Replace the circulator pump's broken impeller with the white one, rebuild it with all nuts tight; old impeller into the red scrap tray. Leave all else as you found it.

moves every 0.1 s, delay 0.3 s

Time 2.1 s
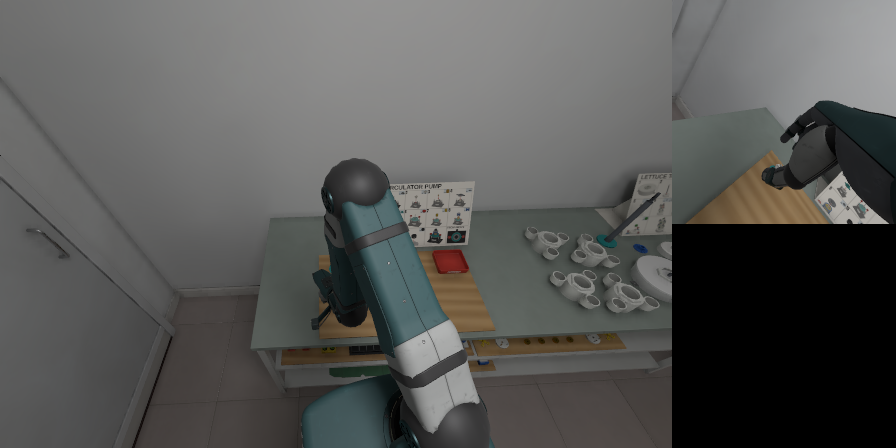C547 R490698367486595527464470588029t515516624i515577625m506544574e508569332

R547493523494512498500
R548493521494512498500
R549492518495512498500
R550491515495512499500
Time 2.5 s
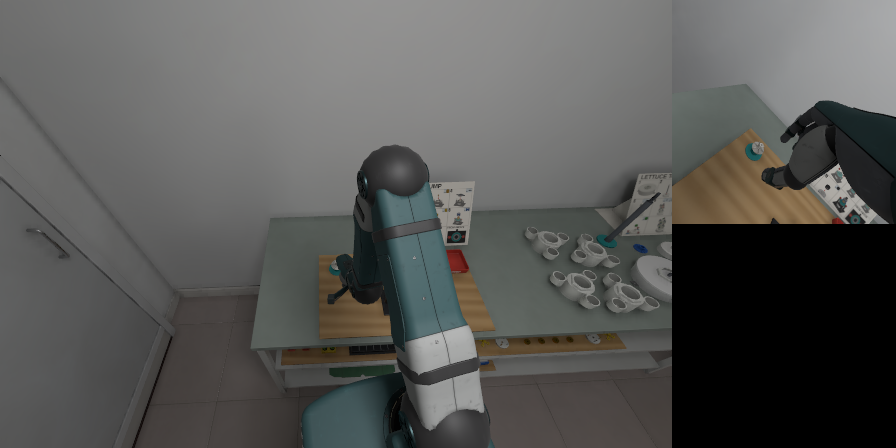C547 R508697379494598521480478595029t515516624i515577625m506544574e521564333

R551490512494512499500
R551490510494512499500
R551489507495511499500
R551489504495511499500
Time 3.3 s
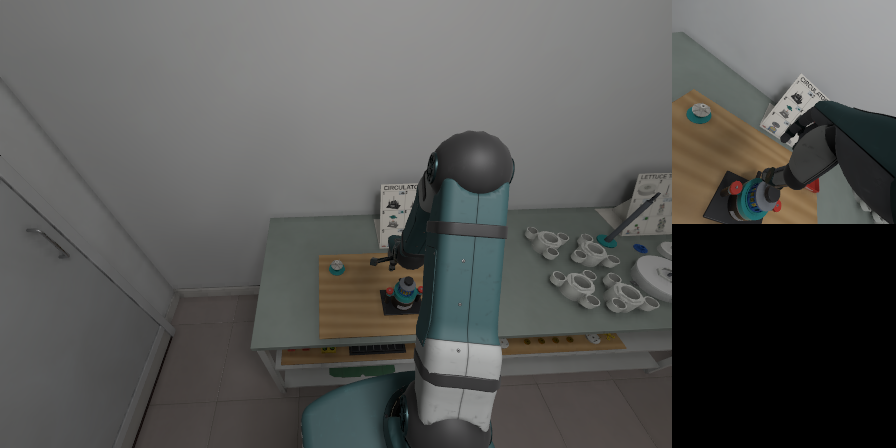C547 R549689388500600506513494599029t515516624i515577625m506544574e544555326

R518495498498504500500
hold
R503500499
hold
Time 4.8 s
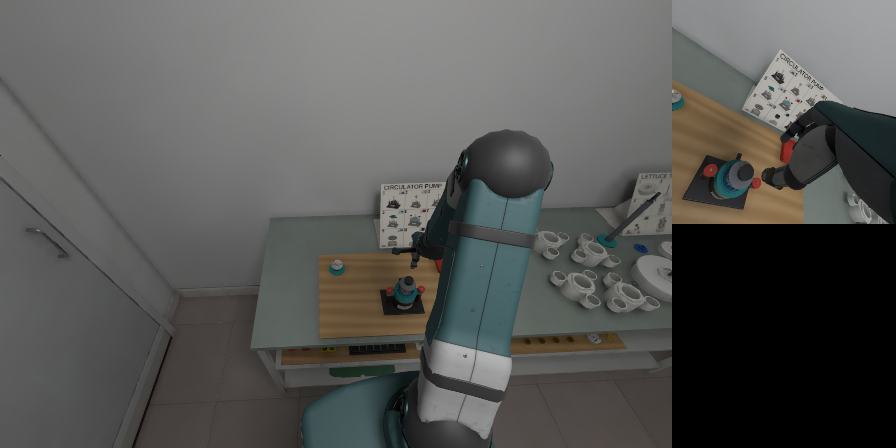C547 R564685387500600500525500597029t515516624i515577625m506544574e551552322

R500522500e500522501
R500520500e500520499
R500516500e499518496
R500508500e499510495
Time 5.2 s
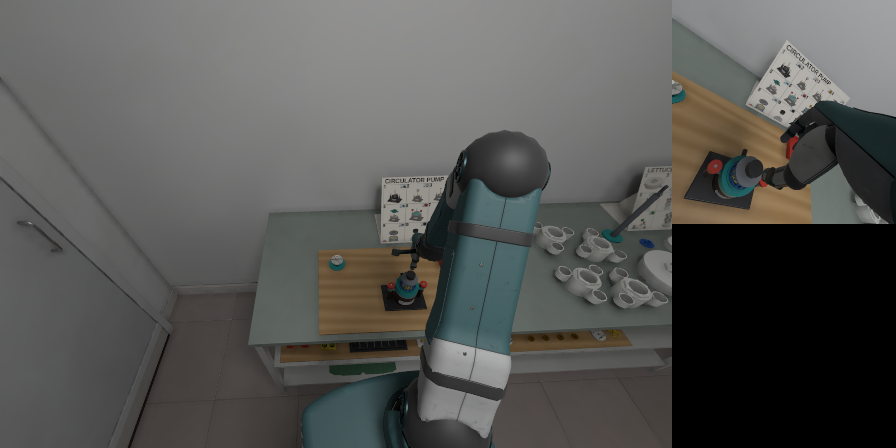C547 R564686387500600500525500597029t515516624i515577625m506544574e551552323

hold
hold
hold
hold
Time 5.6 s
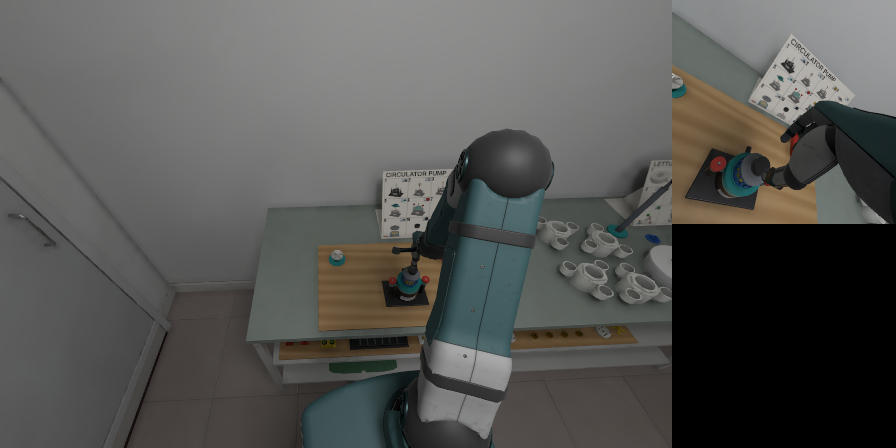C547 R564684387500600500525500597029t515516624i515577625m506544574e551552321

R505505501
R509511502500501500500
R508521502500501500500
R503528500
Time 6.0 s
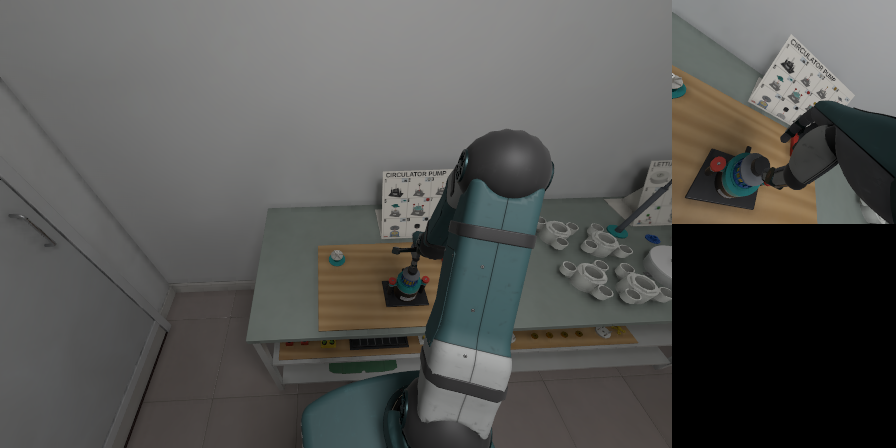C547 R564685387500600500525500597029t515516624i515577625m506544574e551552321

R501529500
R500526500
R500520499
R500513499
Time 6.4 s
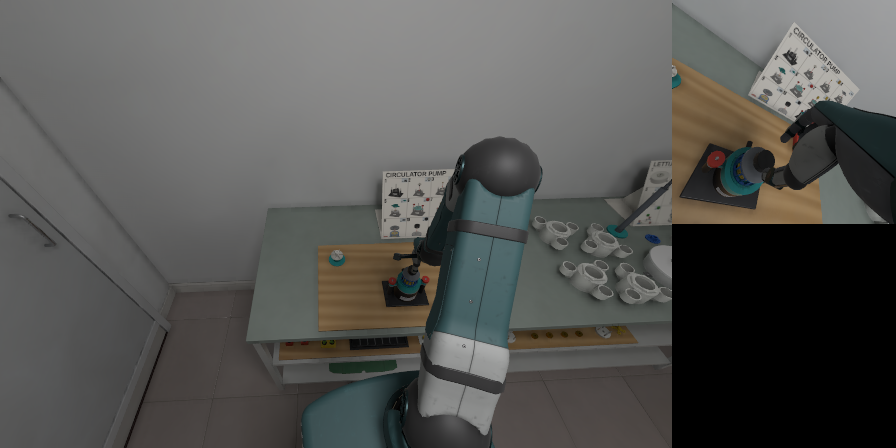C547 R566694387500600500526500597029t515516624i515577625m506544574e554558327

R500506500
hold
hold
hold
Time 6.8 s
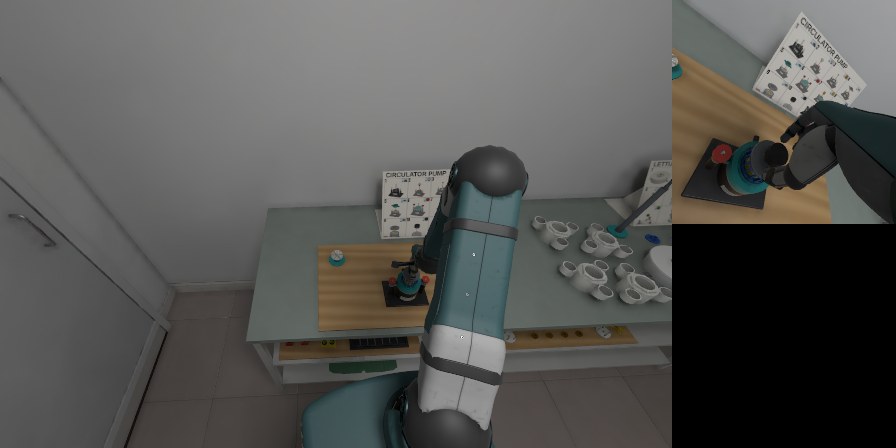C547 R566702387500600500526500597029t515516624i515577625m506544574e555565333

Rt500506500i500495500
hold
Ri500495500
Rt500505500i500495500
Rt500504500i500495500
Rt500504500i500495500
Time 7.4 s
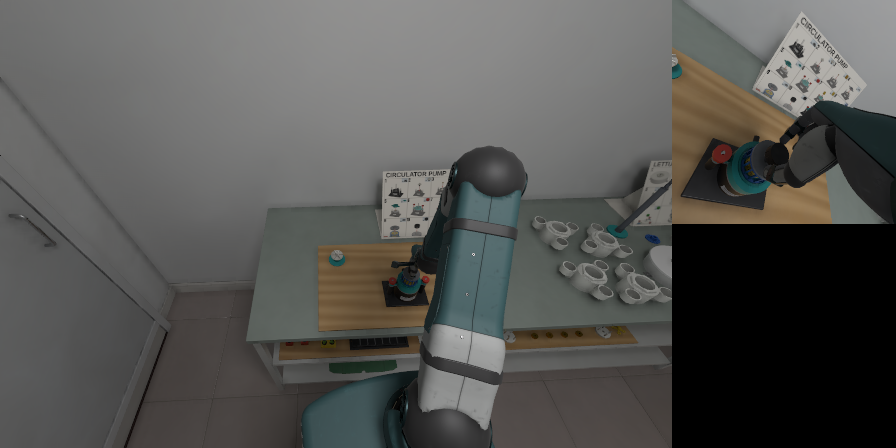C547 R566702387500600500526500597023t515521624i515573625m506544574e555565333

Rt500504500i500495500
Rt500499500i500495500
Rt500505499i500495499m500500499
Rt500512497i501490497m500500497
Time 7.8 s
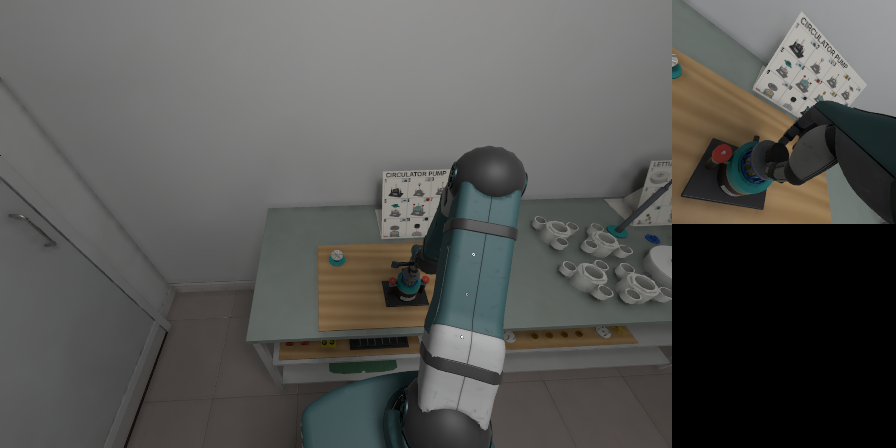C547 R566702387500600500526500597017t515524625i515568626m506544574e555565333

Rt501517495i502486495
Rt501516496m500500497
Rt501517496i502485496m500500497
Rm500500497
Rm500500497
hold
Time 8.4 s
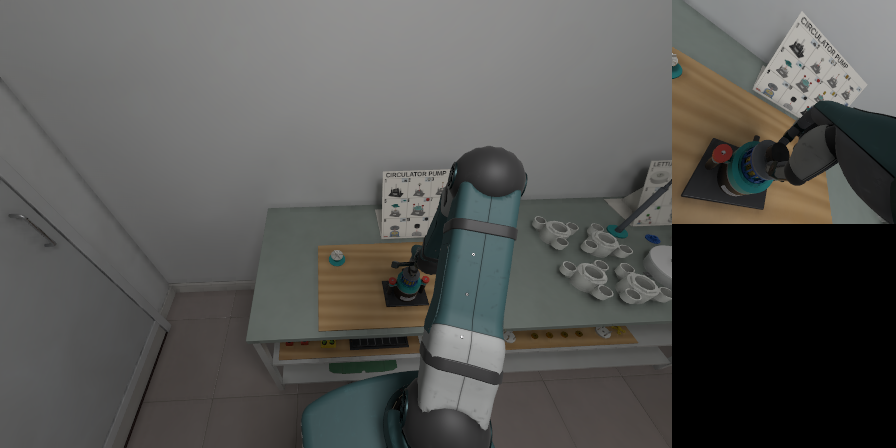C547 R566702387500600500526500597014t515526624i515567625m506544571e555565333

Rt502516496m500500497
hold
Rm500500497
hold
Rm500501498
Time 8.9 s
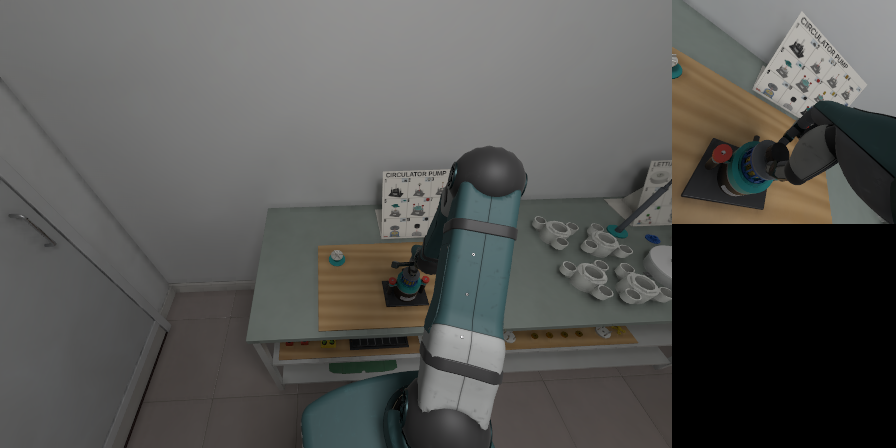C547 R566702387500600500526500597014t515526624i515567625m506544567e555565333

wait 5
Rt501509498i501492498m500500501
Rt500496500i500504500m500500502
Rt500495500i500505500m500500503
Rt501496500m500500503
Ri499502500m500500503
Rt502499500
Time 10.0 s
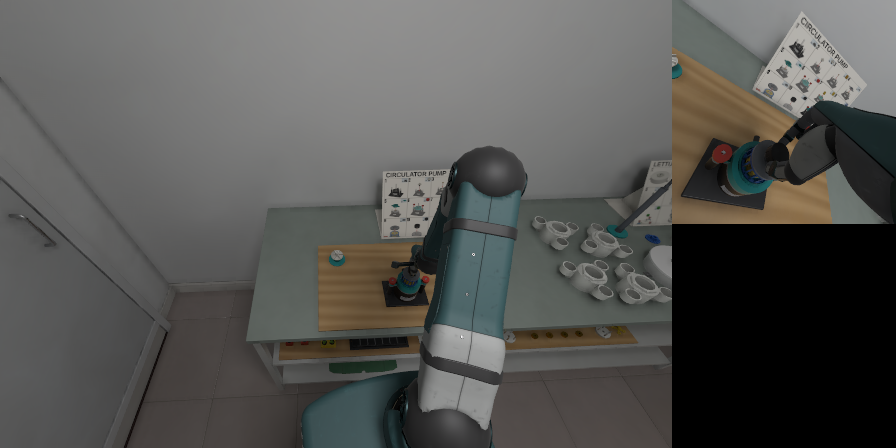C547 R566702387500600500526500597016t515525624i515567625m506545564e555565333

Rt501501500i499499500m500500502
Rt501507499i501493499
Rt500516497i502484497
Rt501520496i503480496m500500501
Rt496518496i503482496
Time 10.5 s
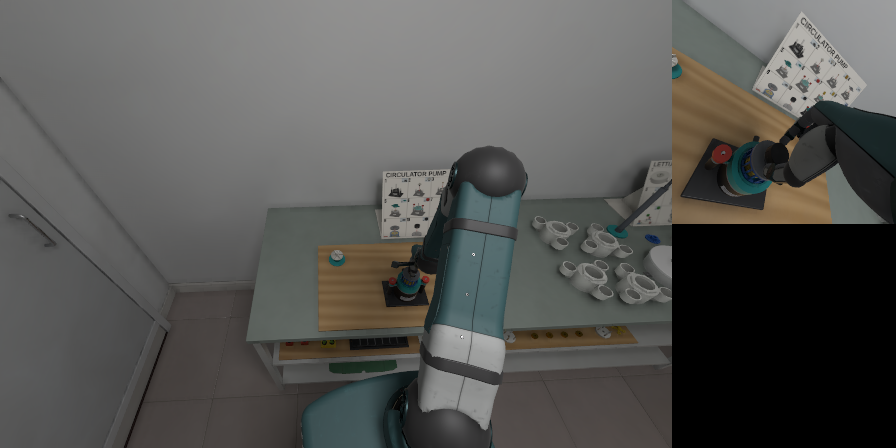C547 R566702388500600500526500597022t517521624i514571625m506544568e555565333

Ri503482495
Rt496518495i504482494m500500501
Rt496520495i504481494
R501500500500500500500t496521495i504481494
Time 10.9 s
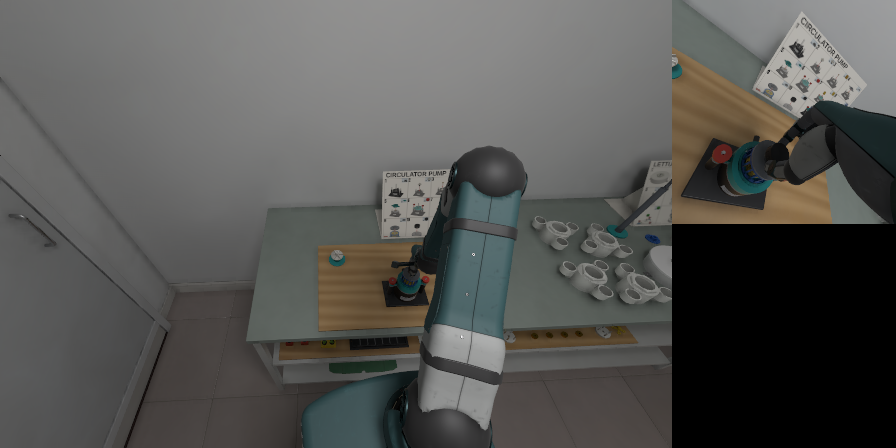C547 R566702387500600500526500597015t517526624i515566625m506544569e555565333

Rt497522496i503481494
Rt498523496i502480494
Rt500523496i500480494
Rt503523496i498480494
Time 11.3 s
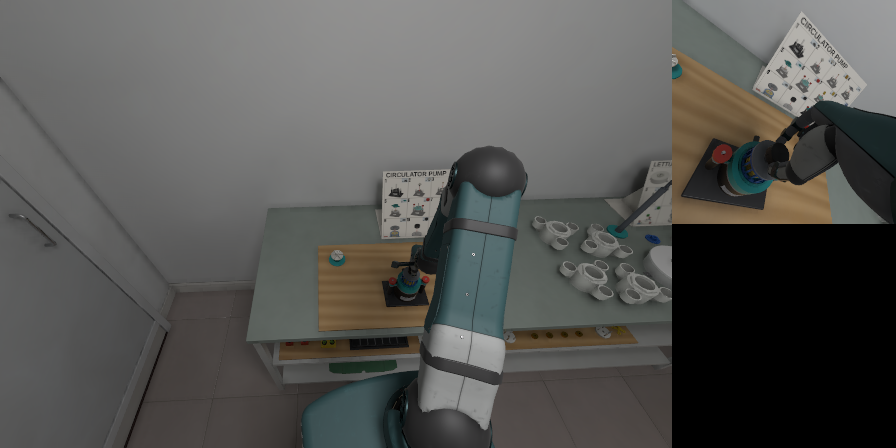C547 R566702387500600500526500597014t511526624i520566626m506544570e555565333

Rt495503500i503498500
Rt494500500i504501500
Rt495498500i503503500
Rt501496500i499506500
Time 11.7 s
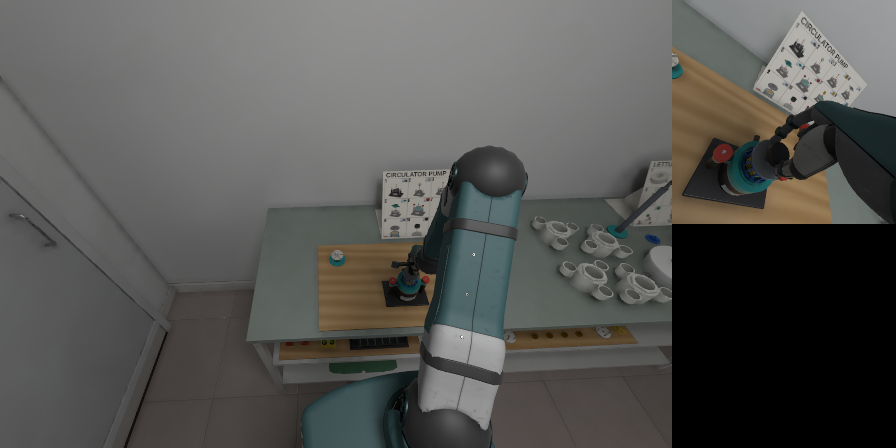C547 R566701387500600500526500597006t502531625i529560625m506544570e556565333

Rt510492500i491509500
Rt517491500i484509500
Rt517493499i484506500
Rt511501499i490498499
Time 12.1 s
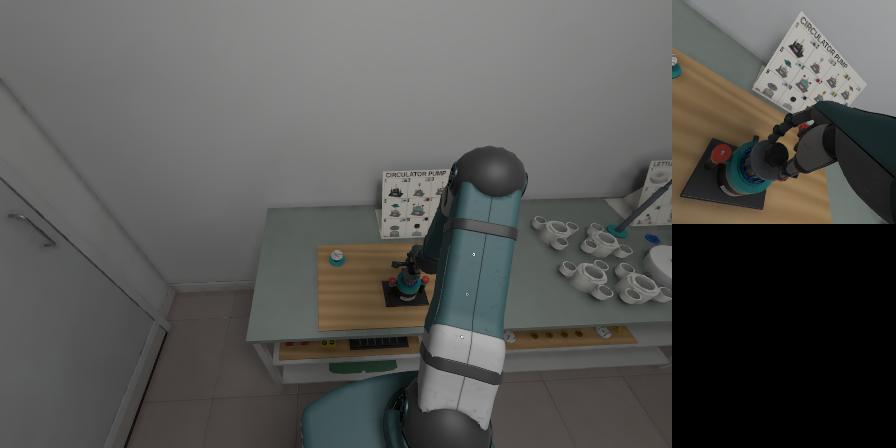C547 R566702387500600500526500597009t496530625i533563625m506544570e555565333

Rt505511498i497488498
Rt502519496i502481496
Rt497518495i503481495
Rt497518495
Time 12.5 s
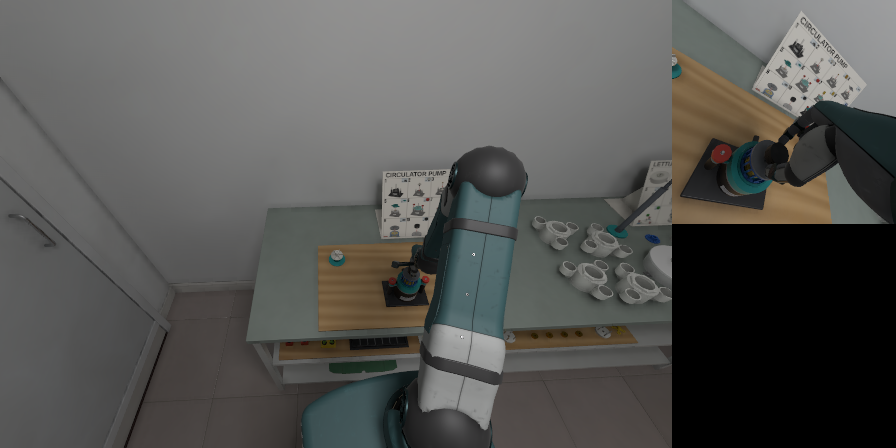C547 R566702387500600500526500597020t515523624i515571625m506544570e555565333

Rt497518495i504482494
Rt497519495
Rt498520495i505481494
Rt498521495i504481494
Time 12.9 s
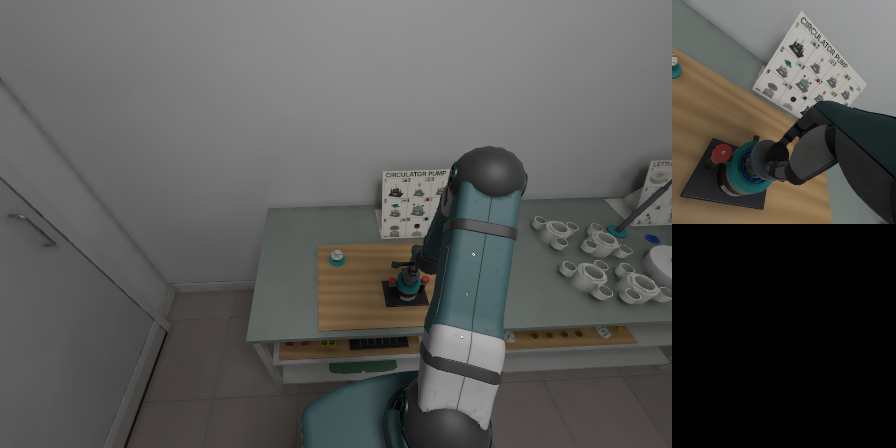C547 R566702387500600500526500597014t514526624i515566625m507544570e555565333

Rt499522496i503481494
Rt501523496i501480494
Rt503523497
Rt496504500i504497500
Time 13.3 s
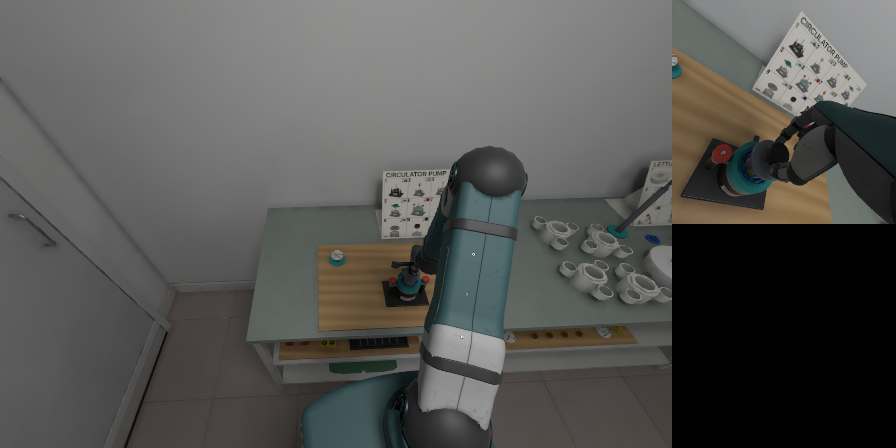C547 R566702387500600500526500597013t508527624i522565625m506544570e555565333

Rt496501500i504500500
Rt495499500i504502500
Rt499497500i501504500
Rt506493500i494508500
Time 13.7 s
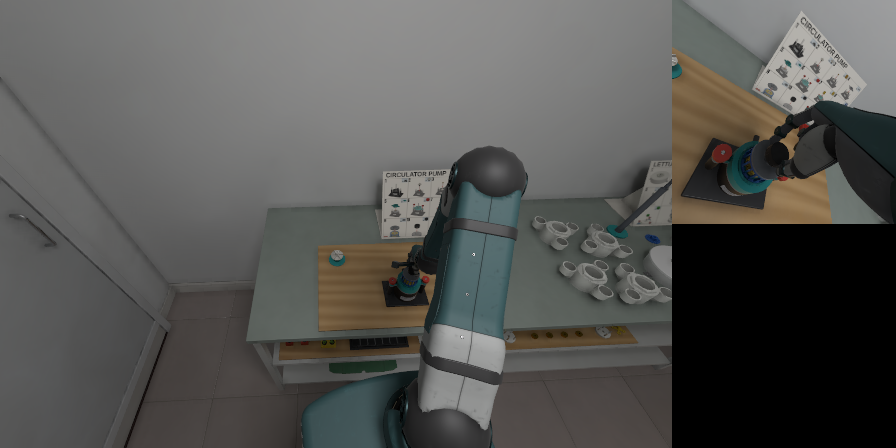C547 R566702387500600500526500597006t500532624i530560625m506544570e555565333

Rt515491500i487509500
Rt518492500i483507500
Rt514498499i488501500
Rt508507498i495492499
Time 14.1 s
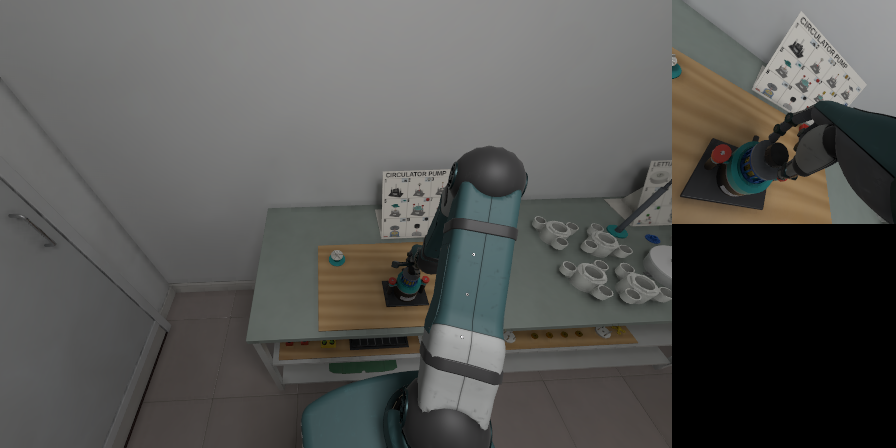C547 R566702388500600500526500597011t498529625i531565625m506544570e555565333

Rt503516497i501483497
Rt501520496i502480496
Rt497518496i502482495
Ri503482494
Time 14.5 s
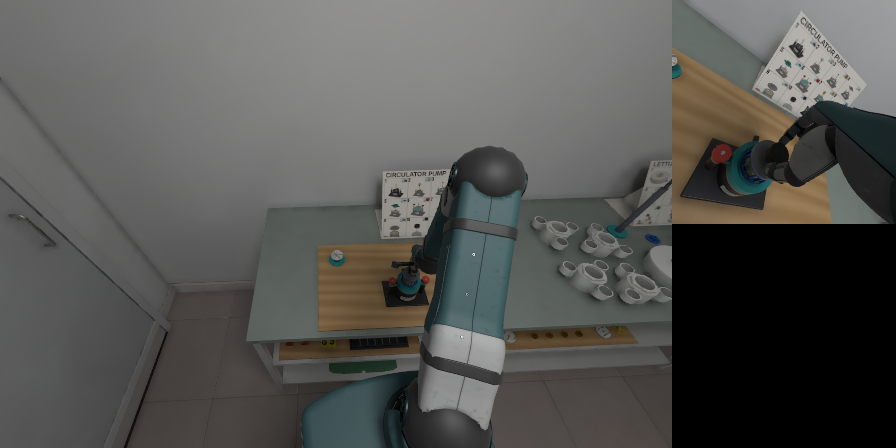C547 R566702387500600500526500597018t516524624i515569625m507544570e555565333

Rt496519495i504482494
Rt497520495i505481494
Rt497521495i504481494
Rt499522496i504481494
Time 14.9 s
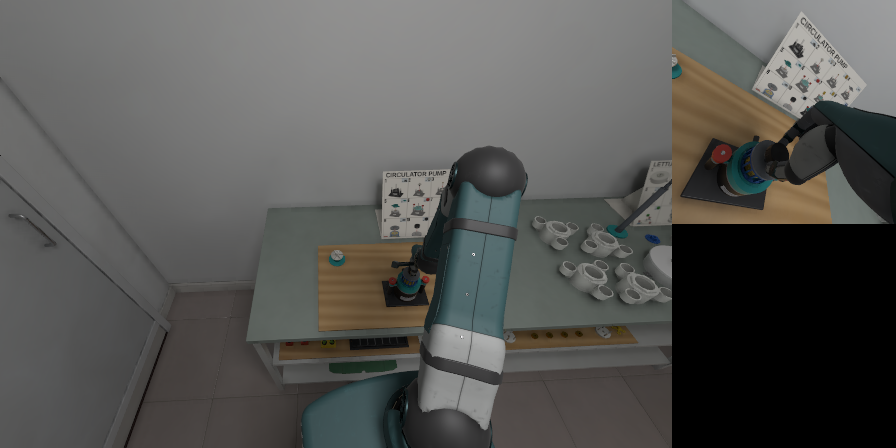C547 R566702388500600500526500597015t514526624i515566626m507544570e555565333

Rt500523496i502480494
Rt502523497i500480494
Ri497481494
Rt496502500i503499500
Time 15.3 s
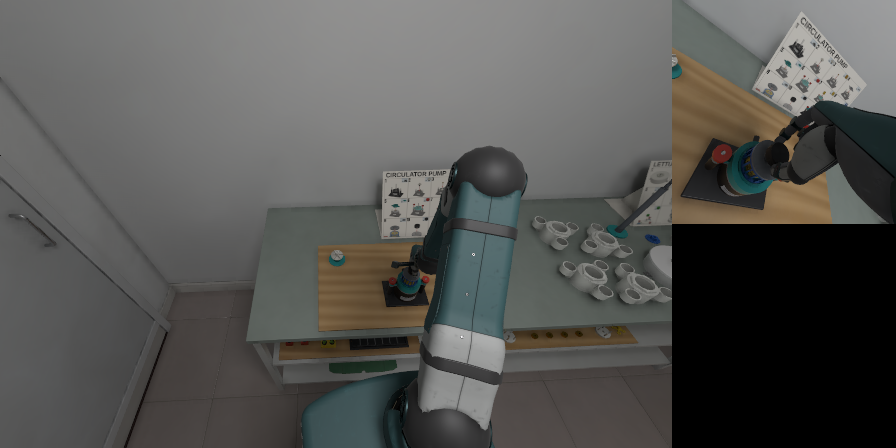C547 R566702387500600500526500597012t506527624i523565626m506544570e555565333

Rt495499500i504502500
Rt497497500i503504500
Rt503494500i498507500
Rt512492500i490509500
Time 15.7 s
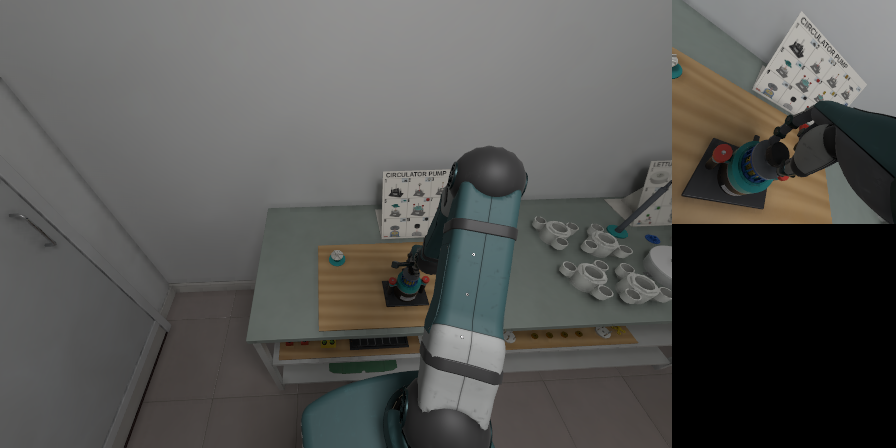C547 R566702387500600500526500597004t499533624i531559625m506544570e555565333

Rt517491500i483508500
Rt516495499i485504500
Rt510503499i492496499
Rt505513497i499486497
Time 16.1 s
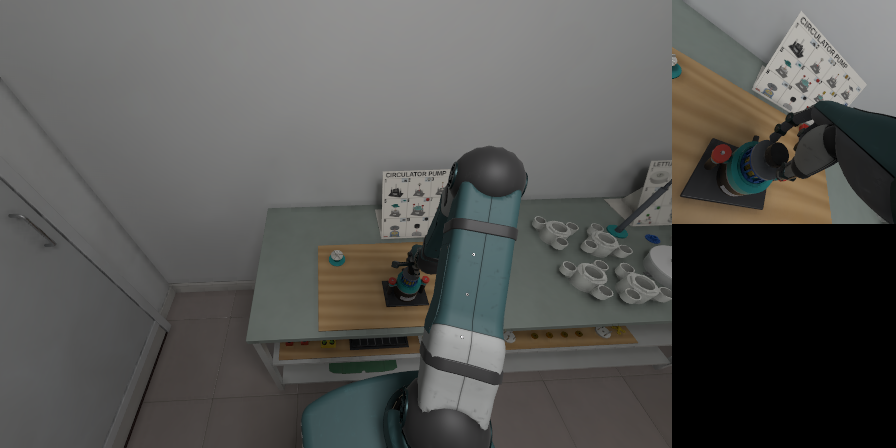C547 R566702388500600500526500597013t501527625i529567625m506544570e555565333

Rt502519496i502481496
Rt497518496i503481496
Ri503482495
Rt496518495i503482494
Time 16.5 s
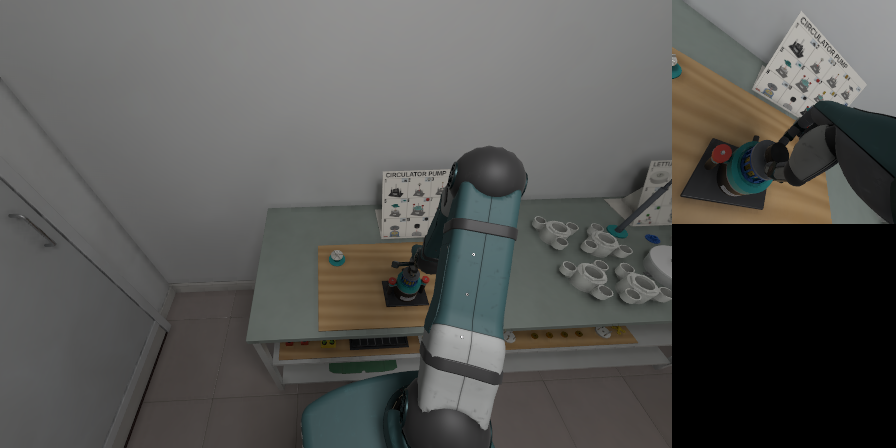C547 R566702387500600500526500597016t516525624i515568625m507544570e555565333

Rt497519495i503481494
Rt497521495i504481494
Rt498522496i504481494
Rt499523496i503480494
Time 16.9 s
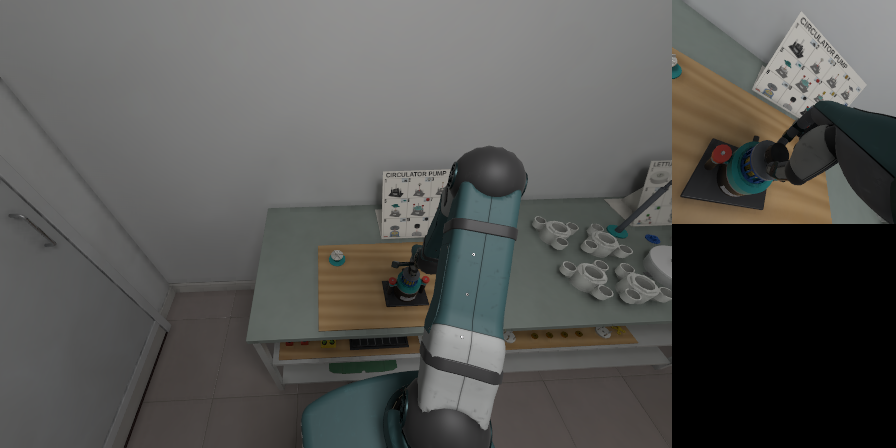C547 R566702388500600500526500597014t513526624i517566626m507544570e555565333

Rt502523496i501480494
hold
Rt497503500i504498500
Rt496500500i504501500
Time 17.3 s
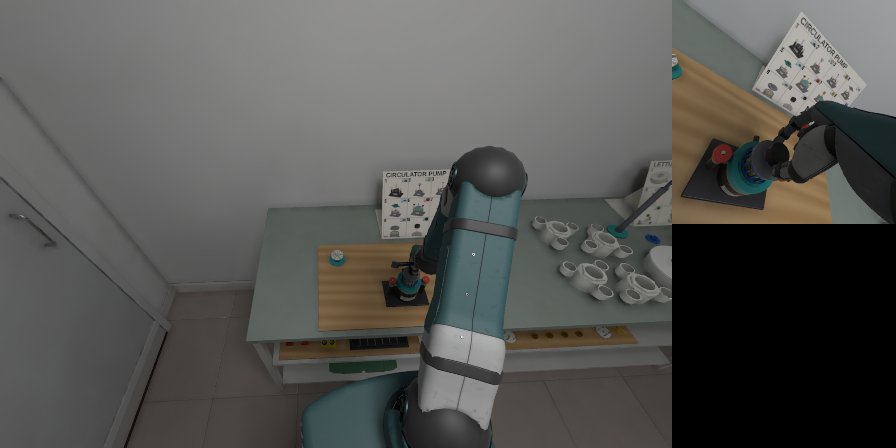C547 R566702387500600500526500597011t505529625i524564626m506544570e555565333

Rt495499500i504502500
Rt500496500i500505500
Rt508493500i493508500
Rt516491500i485509500
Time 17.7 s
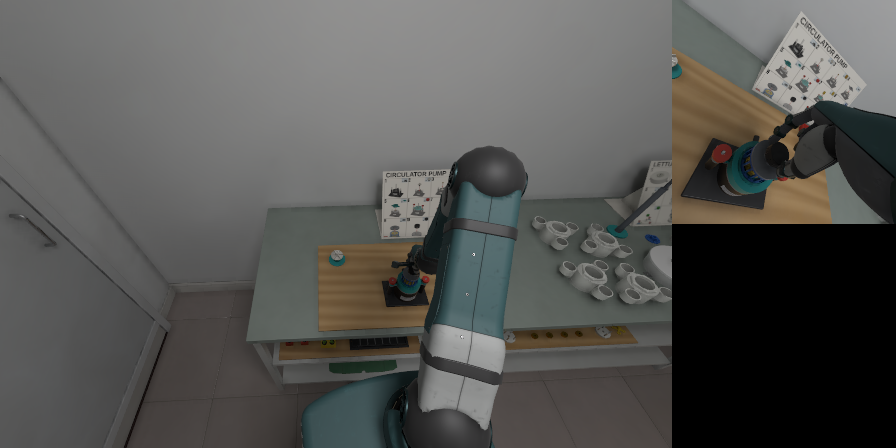C547 R566702387500600500526500597007t499531624i531561626m506544570e555565333

Rt518493500i484506500
Rt513499499i489500499
Rt506509498i496490498
Rt502518496i501482496
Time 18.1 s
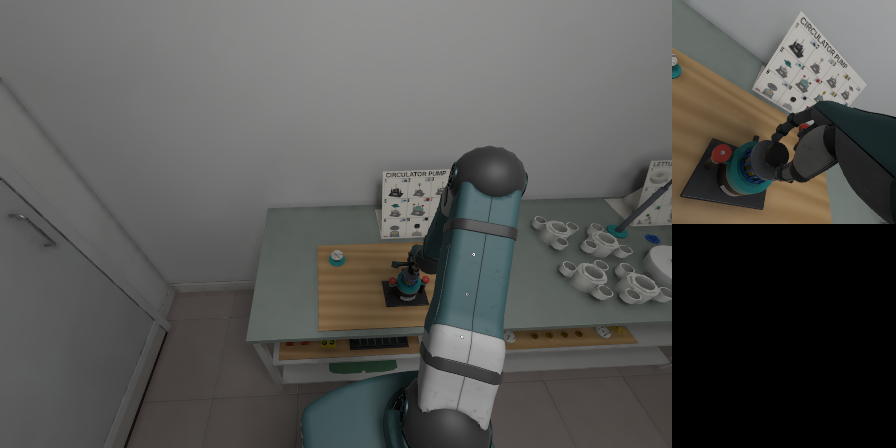C547 R566702388500600500526500597016t504525625i526568626m506544570e555565333

Rt501520496i502481496
Rt497518496i503482495
Rt496518496i503482495
Rt496519495i504481494
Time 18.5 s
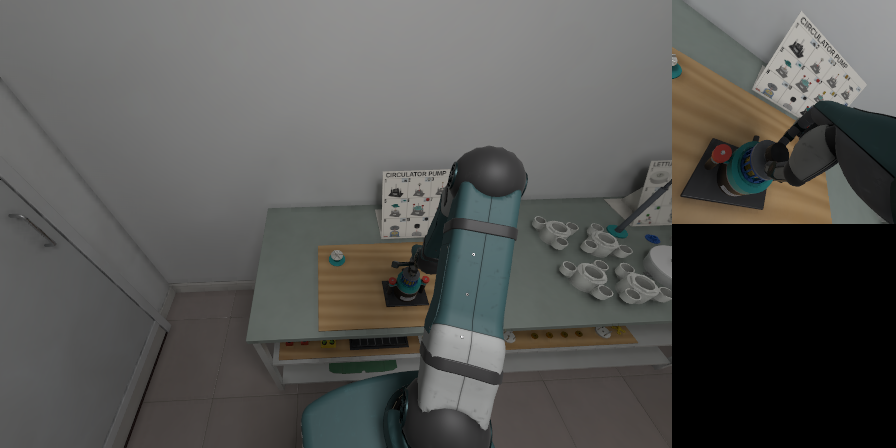C547 R566702387500600500526500597016t516525624i515567625m507544570e555565333

Rt496520495i504481494
Rt496522495i504481494
Rt498523496i503480494
Rt500523496i502480494
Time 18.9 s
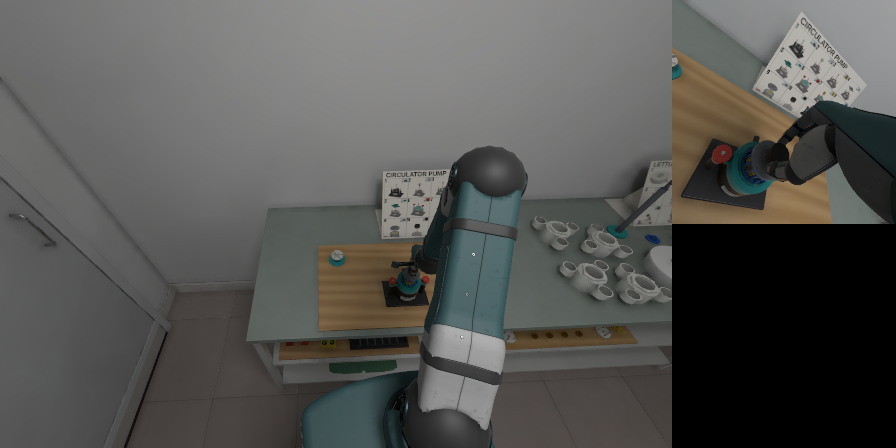C547 R566702388500600500526500597015t513526624i517566625m506544570e555565333

Rt502523496i499480494
Rt504522496i496481494
Rt496502500i504499500
Rt494499500i505502500
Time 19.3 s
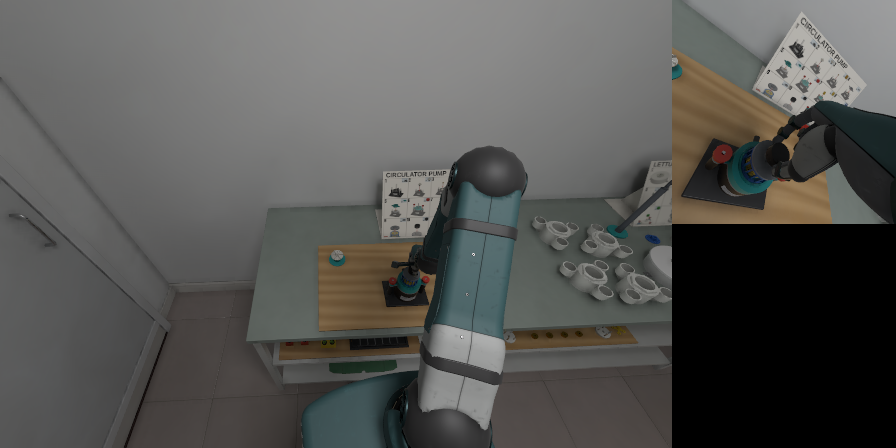C547 R566702387500600500526500597010t504529625i526563625m506544570e555565333

Rt497497500i503504500
Rt504494500i496507500
Rt513491500i488509500
Rt518492500i483507500
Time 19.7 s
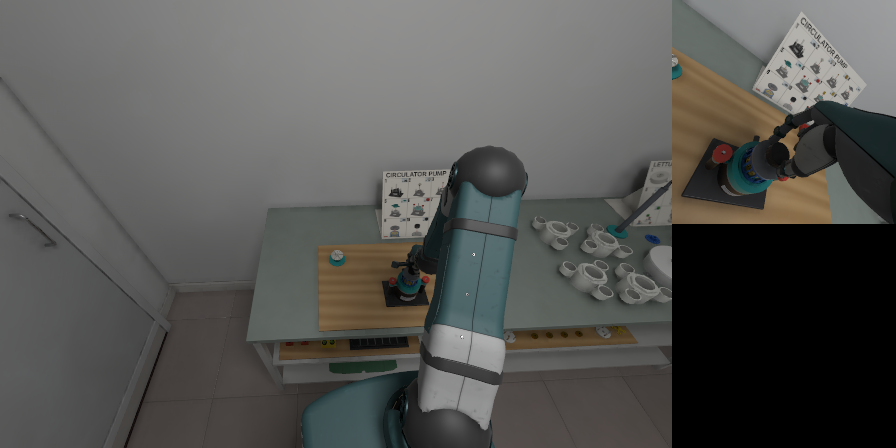C547 R566701387500600500526500597007t498531625i532561625m506544570e555565333

Rt515496500i486503500
Rt509505499i493494499
Rt504515497i500485497
Rt502520495i503480495
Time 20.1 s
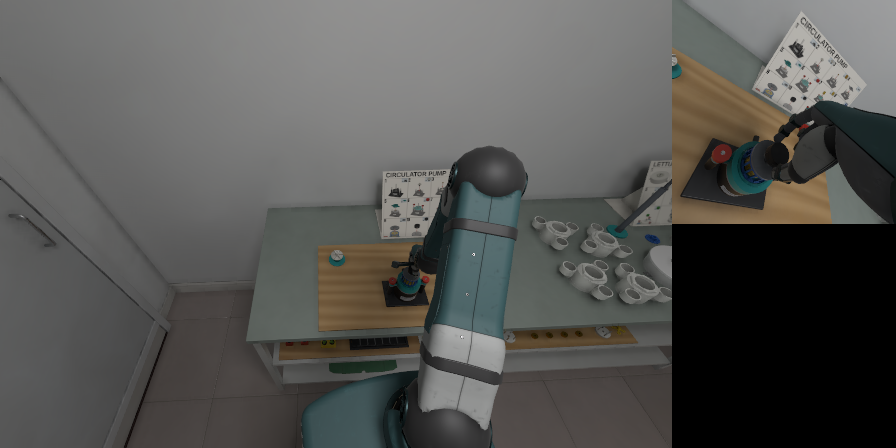C547 R566702388500600500526500597019t508524625i522570626m506544570e555565333

Rt497518495i503481495
Rt496518495
Rt496519495i504482494
Rt497520495i505481494
